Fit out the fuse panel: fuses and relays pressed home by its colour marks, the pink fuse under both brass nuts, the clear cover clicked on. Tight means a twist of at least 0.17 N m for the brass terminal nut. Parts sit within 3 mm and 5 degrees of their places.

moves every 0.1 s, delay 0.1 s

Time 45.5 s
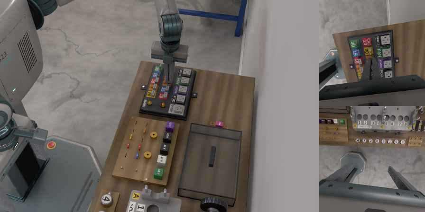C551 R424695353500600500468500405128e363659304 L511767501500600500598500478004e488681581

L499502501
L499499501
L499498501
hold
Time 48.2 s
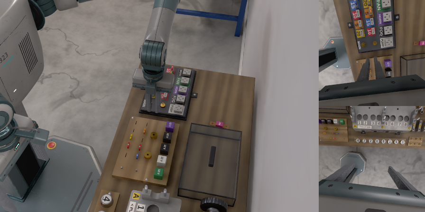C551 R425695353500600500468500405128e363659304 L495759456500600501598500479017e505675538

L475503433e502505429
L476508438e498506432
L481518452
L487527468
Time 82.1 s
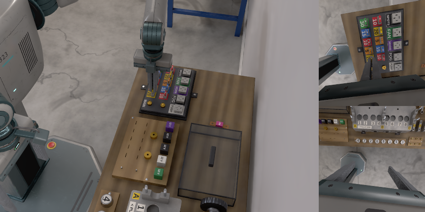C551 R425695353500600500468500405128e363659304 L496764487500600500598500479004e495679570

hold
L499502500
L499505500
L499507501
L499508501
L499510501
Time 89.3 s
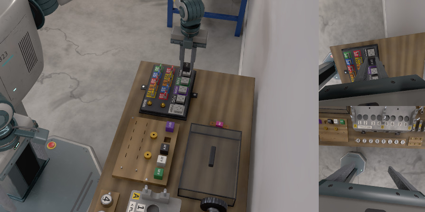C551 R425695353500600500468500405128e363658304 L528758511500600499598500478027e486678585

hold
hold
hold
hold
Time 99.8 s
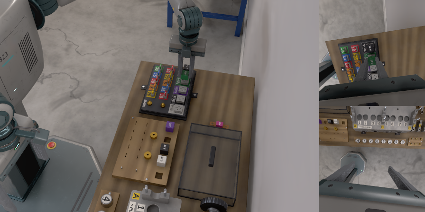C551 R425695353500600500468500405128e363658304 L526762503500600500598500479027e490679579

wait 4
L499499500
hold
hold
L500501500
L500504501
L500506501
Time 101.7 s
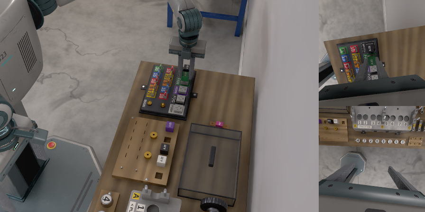C551 R424695353500600500468500405128e363658304 L527763503500600500598500478027e490680578

L499528501
hold
L499518500
L499513500
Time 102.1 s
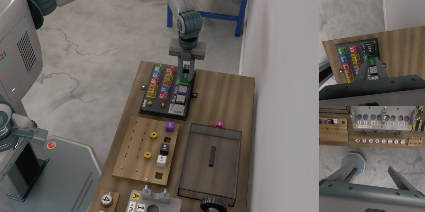C551 R424695353500600500468500405128e363658304 L527765503500600500598500479027e491681578

L499508500
L499502500
L499497500e500496500
L499496500e500496500
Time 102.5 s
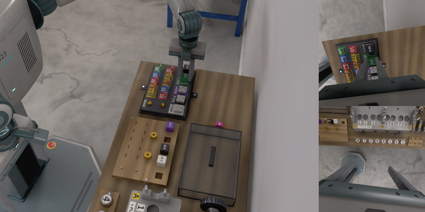C551 R425695353500600500468500405128e363659304 L527765503500600500598500479027e490682578

Le500497500
hold
hold
hold
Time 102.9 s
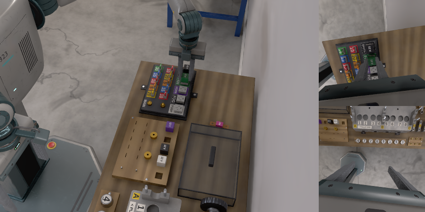C551 R425695353500600500468500405128e363658304 L527765503500600500598500479027e490681579

hold
L499498500
L499499500500500500510
L499500500
hold
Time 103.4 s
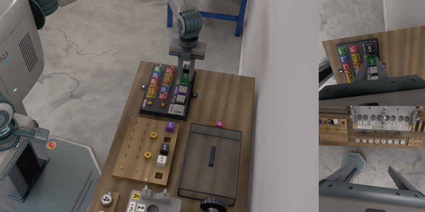C551 R425695353500600500468500405128e363658304 L527765503500600500598500479037e490681579

hold
L500500501
L499493500
L499486499
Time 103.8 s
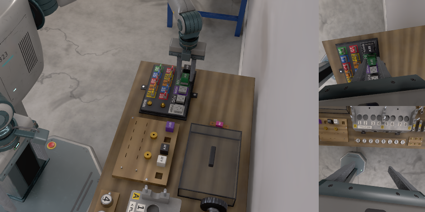C551 R425695353500600500468500405128e363658304 L527765503500600500598500479037e490681578

L496477490
L493473479
L488477461e515485472
L485483448
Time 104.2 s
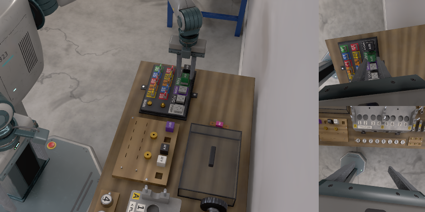C551 R425695353500600500468500405128e363658304 L526760501500600500598500479037e491679577

L482491439
L480496435
L480498434
L480499434
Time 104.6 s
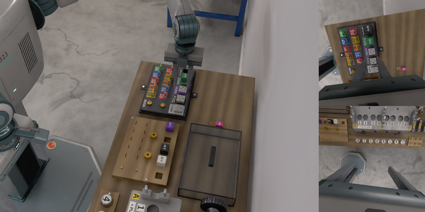C551 R425695353500600500468500405128e363659304 L521756483500600501598500479037e498675564

L480500434e518500439
L480502434499500500500e515499439
L481506437
L483513444
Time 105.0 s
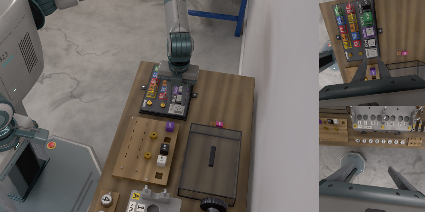C551 R425695353500600500468500405128e363658304 L515756462500600501598500479037e504675545

L487522460
L492528477
L496528491
L498523498
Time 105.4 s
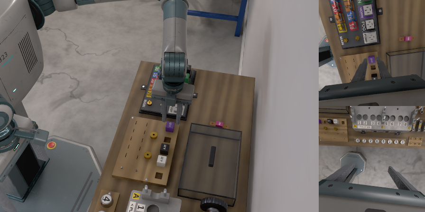C551 R425695353500600500468500405128e363658304 L511762447500600501598500479037e506678530

L499515500
hold
L499502501
hold
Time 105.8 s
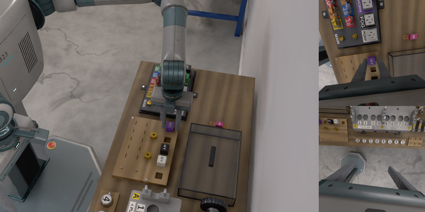C551 R425695353500600500468500405128e363658304 L511768446500600500598500479037e507682529

hold
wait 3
L500499502
hold
hold
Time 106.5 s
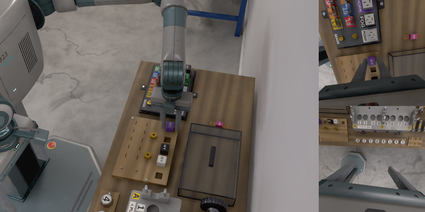C551 R425695353500600500468500405128e363658304 L511768446500600500598500479037e506682530

L500499502500500500463
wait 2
L499499501
L499495501
L498489501
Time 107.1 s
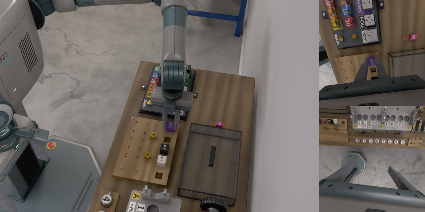C551 R425695353500600500468500405128e363658304 L511768447500600500598500479027e506682530

L499477502
L499464503
L503458514
L509463532e495479530
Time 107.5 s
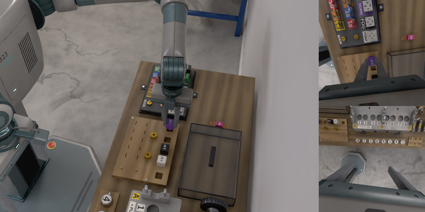C551 R425695353500600500468500405128e363658304 L511763447500600500598500479027e506679531

L514473550e492485546
L517485562e489493555
L519493568e486498559
L519498569e483500560
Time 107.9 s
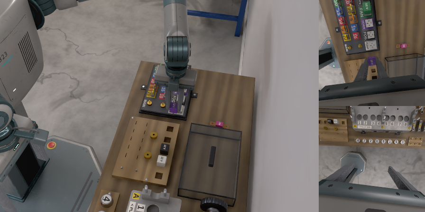C551 R425695353500600500468500405128e363658304 L514753459500600500598500479027e504673543

L519500567
L518503565
L515510557
L512518544
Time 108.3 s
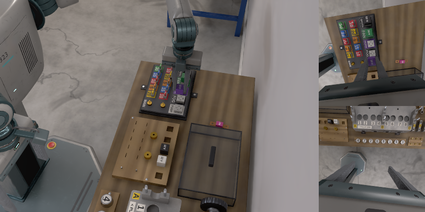C551 R425695353500600500468500405128e363659304 L521753480500600500598500478027e498674562

L507522529
L504522515
L501517507
hold
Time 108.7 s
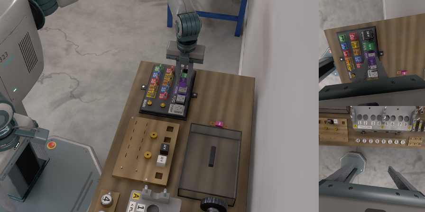C551 R425695353500600500468500405128e363659304 L524759491499600500598501479027e495678570

hold
hold
hold
hold
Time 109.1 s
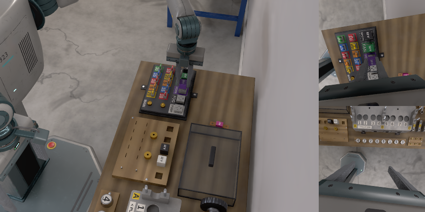C551 R425695353500600500468500405128e363659304 L524762492500600500598500479027e495679571

hold
hold
L499499500
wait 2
L499502500
L499504500
L499506500
L500508500
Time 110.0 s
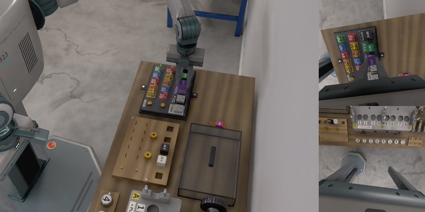C551 R425695353500600500468500405128e363659304 L524763491500600500598500479027e495679570

L500508500
L499510500
L499511501
hold
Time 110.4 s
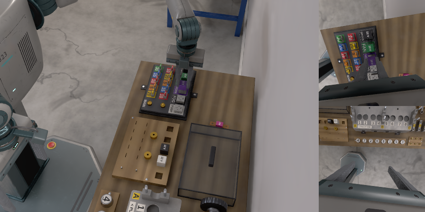C551 R424695353500600500468500405128e363659304 L524763491500600500598500479027e495680570

hold
L499506501
L499501501
L500499501
L500500501
L500502501
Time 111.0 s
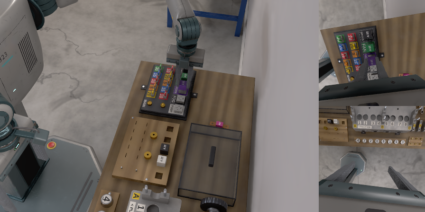C551 R425695353500600500468500405128e363659304 L524763491499600500598501479027e495680570

L499505501
L499508501e501502498
L499510501e501501498
L499511501
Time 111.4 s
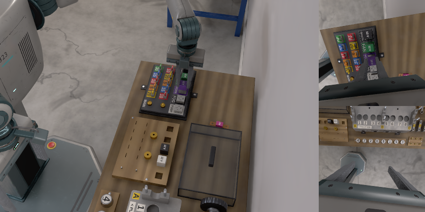C551 R424695353500600500468500405128e363659304 L524763491500600500598500478027e495680570

hold
hold
hold
L499505502
L499501502
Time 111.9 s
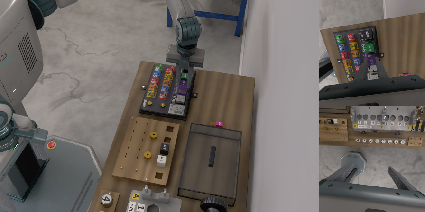C551 R424695353500600500468500405128e363659304 L524763491500600500598500478027e495679570

L499499502
L498500502
L498502502
L498505502
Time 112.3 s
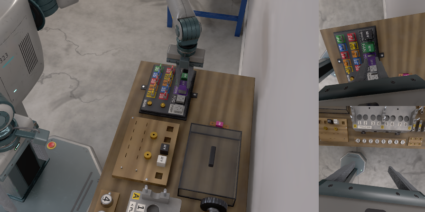C551 R425695353500600500468500405128e363659304 L524763491500600500598500478027e495679570

L499508502
L499510502
L499511502
hold
